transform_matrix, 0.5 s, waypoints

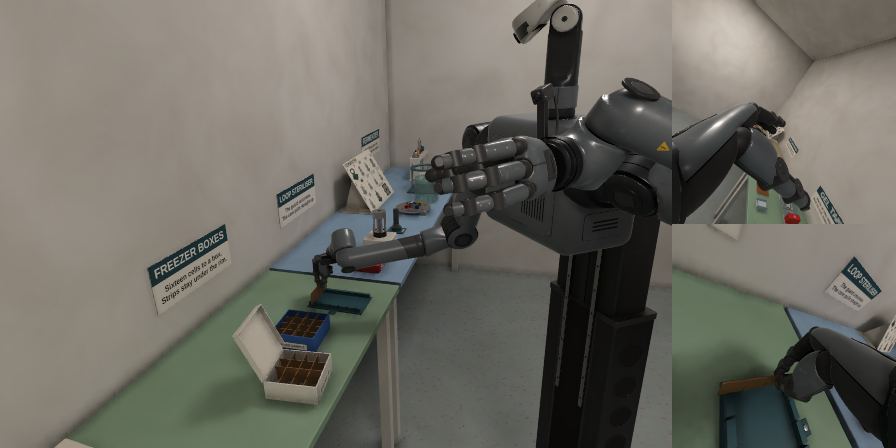R 458 -578 55, 10 -7 -99, 25 -96 9, 0, tips 16 40 122, 24 51 124, 6 44 70, -13 40 62. L 485 350 634, 94 -31 -17, -34 -91 -24, 96, tips 17 13 122, 29 -106 123, 6 -107 125, -18 -107 121. Camera 711 795 757, -21 -92 -33, -97 25 -7
right matrix: 0.962 0.254 0.098 0.458 0.261 -0.963 -0.069 -0.578 0.077 0.092 -0.993 0.055; gripper: 0.000; thumb: 0.016 0.040 0.122; index: 0.024 0.051 0.124; middle: 0.006 0.044 0.070; ring: -0.013 0.040 0.062
left matrix: 0.075 -0.344 0.936 0.485 -0.284 -0.907 -0.310 0.350 0.956 -0.243 -0.166 0.634; gripper: 0.096; thumb: 0.017 0.013 0.122; index: 0.029 -0.106 0.123; middle: 0.006 -0.107 0.125; ring: -0.018 -0.107 0.121

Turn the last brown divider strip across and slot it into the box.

right matrix: 0.962 0.254 0.097 0.458 0.261 -0.963 -0.069 -0.578 0.076 0.092 -0.993 0.102; thumb: 0.019 0.052 0.118; index: 0.023 0.040 0.119; middle: 0.006 0.044 0.066; ring: -0.013 0.041 0.058
left matrix: 0.075 -0.343 0.937 0.485 -0.284 -0.908 -0.309 0.350 0.956 -0.243 -0.165 0.634
